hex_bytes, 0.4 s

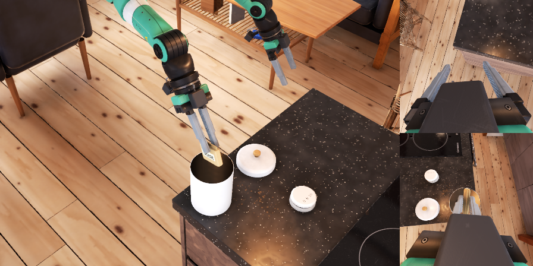R 21 807 735, 36 79 -50, -81 -1 -59, 15. L 279 949 1173, 43 88 -20, -42 0 -91, 80. Base. Camera 1013, 0 72 69, 100 0 0

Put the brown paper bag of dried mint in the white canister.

7827F88D57FB74A7FBE32800800800800800800000800800800
